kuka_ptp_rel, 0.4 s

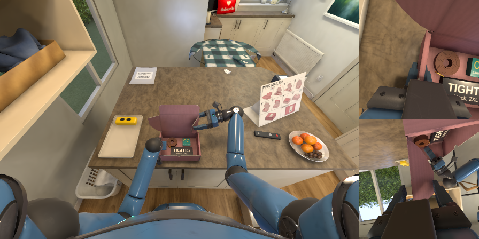R joints 10 22 86 74 -106 104, 552 -89 1098, -2 94 -34, -100 -2 -1, 71. L joints -17 -5 113 -8 -83 16, 487 122 936, 46 0 -89, 0 -100 0, 13. Torso joints 767. Base. Head 0 52. Camera 104 -1 1686, 62 0 -78, 0 -100 0

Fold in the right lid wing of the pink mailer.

R: PTP_REL {A1 -0.85, A2 0.27, A3 -0.29, A4 0.17, A5 -0.10, A6 -0.13}
R: GRIP(47.3)
L: GRIP(0.3)
